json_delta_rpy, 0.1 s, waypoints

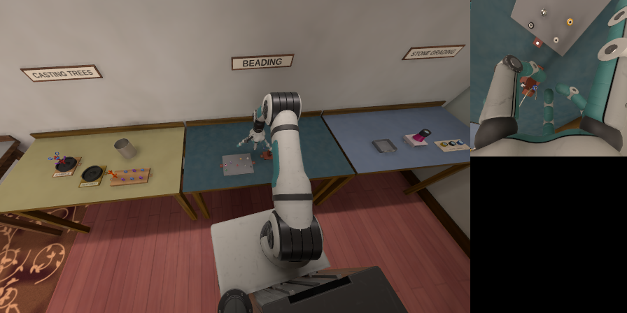R 667 -139 933, 0 0 -100, 90 -43 0, 24, tips 0 -20 132, 113 -36 129, 12 16 132, -12 16 132, -111 -36 131. Camera 14 168 1799, 56 -14 -81, -24 -97 0

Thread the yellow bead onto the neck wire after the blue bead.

{"arm": {"position": {"x": 2.2, "y": 60.8, "z": -43.0}, "rotation": {"roll": -0.1, "pitch": -0.8, "yaw": -0.6}, "thumb": {"thumb_x": 0.0, "thumb_y": -0.1, "thumb_z": 0.0}, "index": {"index_x": -0.3, "index_y": 0.2, "index_z": 0.2}, "middle": {"middle_x": 0.1, "middle_y": -0.5, "middle_z": -0.3}, "ring": {"ring_x": 0.0, "ring_y": -0.5, "ring_z": -0.4}, "little": {"little_x": -1.6, "little_y": -0.6, "little_z": -1.6}}}
